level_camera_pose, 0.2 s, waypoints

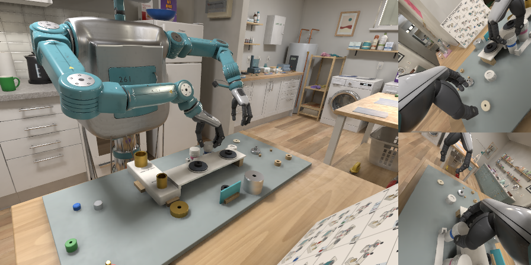R 52 346 720, 2 100 1, 99 -2 15, 30, tips 14 23 124, 24 67 125, 6 68 125. L 193 314 908, 1 100 -1, -51 2 86, 52, tips 15 -13 124, 24 -80 125, 6 -80 126. Base. Camera 436, 2 39 92, 100 -5 0
R513586430502600501599498515030t500500500i500500500m500500500 L548579477501600499449502586052t500500500i500500500m500500500 B500500500

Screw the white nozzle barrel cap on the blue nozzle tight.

R513586430502600500595498468015t502511498i499496499m500495498 L548578477501600498449502586052
